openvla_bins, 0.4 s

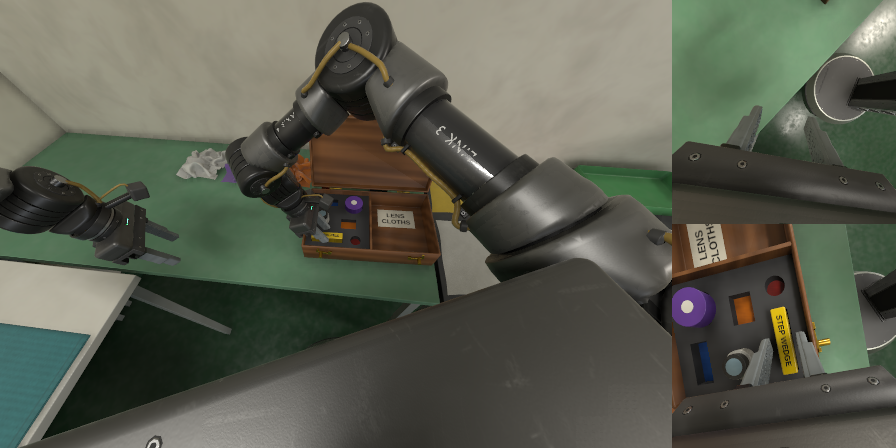R -32 23 623, 45 53 72, -6 82 -57, 32. L -365 53 497, 31 42 85, 42 75 -52, 56. Base. Camera 613, 0 -56 -83

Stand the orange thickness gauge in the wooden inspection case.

162 111 108 120 96 115 74 128 128 128 128 128 128 130 128 128 128
